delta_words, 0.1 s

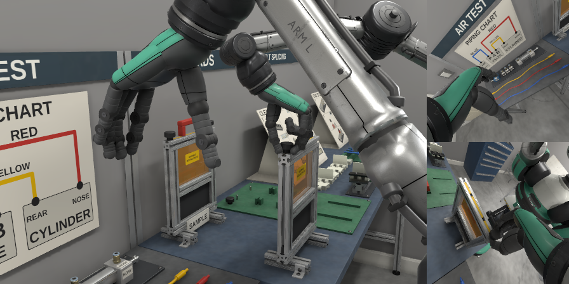R 148 189 801, 0 100 1, 100 0 7, 18, tips 15 27 124, 24 64 125, 6 56 126, -10 40 64, -21 39 58. L -54 105 439, 0 100 0, 85 0 -52, 96, tips 15 12 123, 21 -106 124, 4 -106 125, -13 -107 122, -28 -104 102. Base. Camera 465, 0 21 98, 100 2 0

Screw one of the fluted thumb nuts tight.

R away 1 cw 12 close 16t500509498i499495499m500495497r500500497l501500498 L away 1 B500500500
